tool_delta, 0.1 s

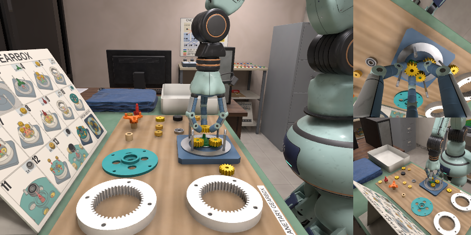R 79 217 589, 0 100 0, 1 0 -100, 24, tips 0 -21 146, 17 10 146, -17 10 146. Base. Camera 288, 0 31 95, 100 -1 0

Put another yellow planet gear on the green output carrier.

R500500502500500500486t500507497i490495496m510495495 B500500500
